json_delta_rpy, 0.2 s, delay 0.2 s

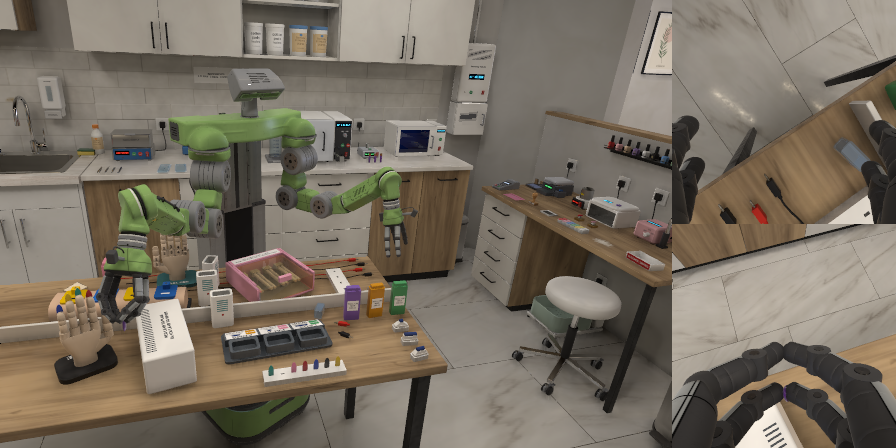R 525 -686 256, 36 -40 -84, -72 -69 2, 0, tips 19 -6 146, 18 7 146, -18 8 147, -18 -8 147. L 542 283 141, 27 2 -96, 45 -89 10, 126, tips 18 74 147, 18 -74 147, -18 -74 147, -18 74 147. Base. Camera 1427 -959 836, -64 66 -38, 70 71 5

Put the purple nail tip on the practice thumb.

{"right": {"position": {"x": -27.5, "y": -32.9, "z": 16.7}, "rotation": {"roll": -1.6, "pitch": -1.8, "yaw": -12.7}}}
